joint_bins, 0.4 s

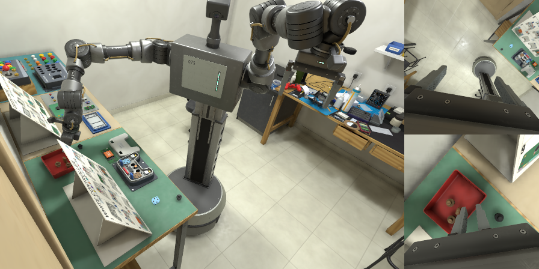R joints 94 49 -122 88 -64 -17 9, 558 -496 66, 18 -30 -94, -86 -51 0, 21. L joints 146 -6 141 61 -81 115 69, 481 411 617, 0 0 -100, 0 -100 0, 110. Torso joints 815. Camera 1126 328 914, -74 -21 -63, -37 92 12

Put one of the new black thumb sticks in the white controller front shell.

135 151 123 175 118 111 155 48 128 127 126 127 134 129 133 255 125
